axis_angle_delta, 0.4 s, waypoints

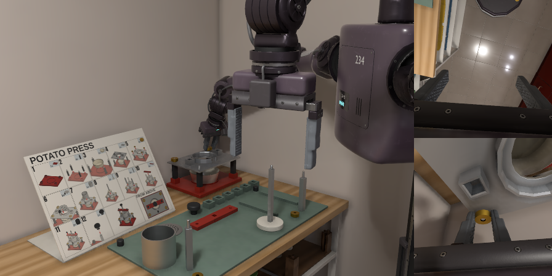R 363 -800 122, 17 -41 -90, 92 39 -1, 25. L 377 278 423, 0 0 -100, -78 62 0, 110. Base. Camera 530 887 615, -9 -96 -26, -100 10 -1

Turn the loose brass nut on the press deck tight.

right position: 0.4 0.0 -0.3; rotation: 0.00 -0.01 -1.00 30.2; gripper: 3.6
left position: 0.1 -0.1 0.0; rotation: -0.97 -0.14 -0.19 0.1
base: 0.0 0.0 0.0
